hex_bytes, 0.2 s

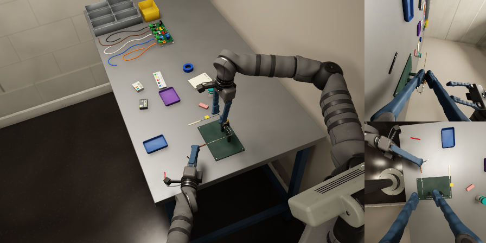R 37 1070 964, -15 99 -7, -44 0 90, 40. L -69 1200 902, 16 1 99, 2 -100 0, 3. Camera 1288, -8 75 66, 99 10 0

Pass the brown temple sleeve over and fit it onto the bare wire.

7FE800800800800801AD67B78008268007FF800FF6
